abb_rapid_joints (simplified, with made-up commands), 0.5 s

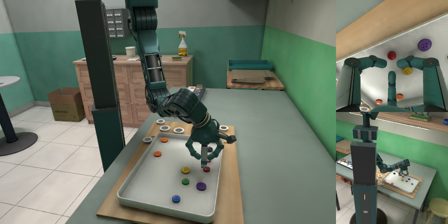R joints 82 23 93 43 -110 107, 209 -402 47, 0 0 -100, -99 -15 0, 25, tips 0 -22 136, 18 10 136, -18 10 136. Torso joints 749. Base. Camera -19 -975 509, 17 90 -41, 98 -21 -4
MoveAbsJ [81.8,23.0,92.8,43.1,-109.8,106.9], v10, fine, tool0;
g_MoveTo 25.3;
Set_thumb [0.0,-21.6,135.7];
Set_index [17.8,10.3,135.9];
Set_middle [-17.9,10.3,135.8];
Set_torso [748.9];
Set_base [0.0,0.0,0.0];

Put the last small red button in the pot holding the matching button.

MoveAbsJ [81.4,24.3,86.9,42.8,-109.6,100.1], v50, fine, tool0;
g_MoveTo 26.4;
Set_thumb [0.0,-21.5,136.6];
Set_index [18.6,10.7,136.1];
Set_middle [-18.7,10.8,136.1];
Set_base [0.1,0.0,0.0];
